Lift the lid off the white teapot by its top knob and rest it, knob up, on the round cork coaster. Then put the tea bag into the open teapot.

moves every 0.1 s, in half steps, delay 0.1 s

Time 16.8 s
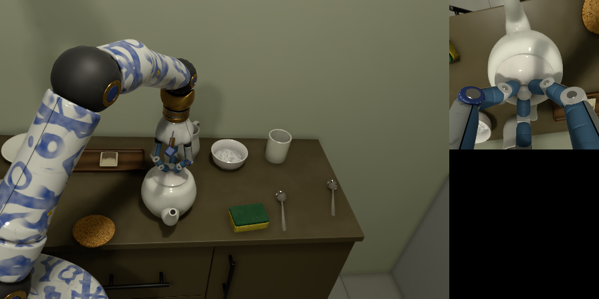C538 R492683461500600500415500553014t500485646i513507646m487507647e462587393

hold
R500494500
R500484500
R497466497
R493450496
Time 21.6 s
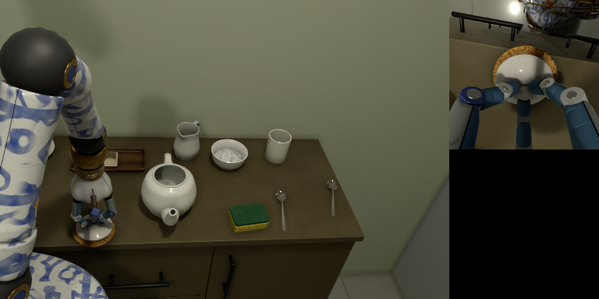C538 R449709436500600500402500521015t500485646i514507647m486507647e447579389

Rt500498499i501501499m499501499
R500498500t500497499i502502499m498501499
R501490498t500491500i508505499m492505499
R500478500t500486501i512507500m488508500
R498458506t500483501i515509501m485509501
R497446518500498500500t500487500i512507500m488507500
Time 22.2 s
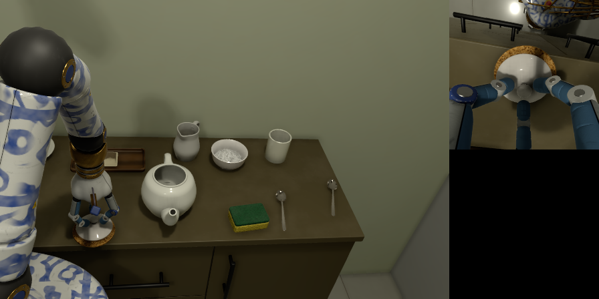C538 R449707436500600500402500520032t500475646i521512646m479512646e447579387

R497454549500494500500i508505500
R495474581500490500500
R494492602500486500500
R492500608500484500500
R492502608500482500500
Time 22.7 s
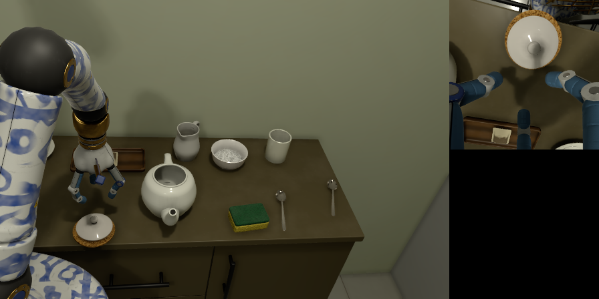C538 R448698451500600500401500514059t500462646i533519646m467518646e447580390

R492504608502482501500
R492504608502482501500
R492506608502482501500
R492512608502482501500
R492520601502482501500e490576570
